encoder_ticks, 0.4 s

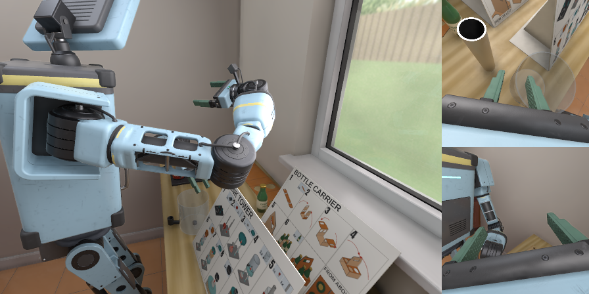R joints 79 34 -58 87 -28 74 -91, 416 -45 493, -44 89 -7, 81 43 40, 110. L joints 32 6 -50 106 -144 77 -15, 355 -105 139, 16 -63 -76, -97 -26 0, 39. Torso joints 519. Base. Camera 35 -798 641, 47 79 -40, 86 -51 -1
2951,2436,1391,3034,1733,2888,1012,110,2408,2115,1474,3260,413,2929,1876,39,519,0,0,2048

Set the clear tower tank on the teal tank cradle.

2950,2436,1391,3033,1733,2888,1012,110,2402,2090,1460,3198,394,2886,1857,39,520,0,0,2048
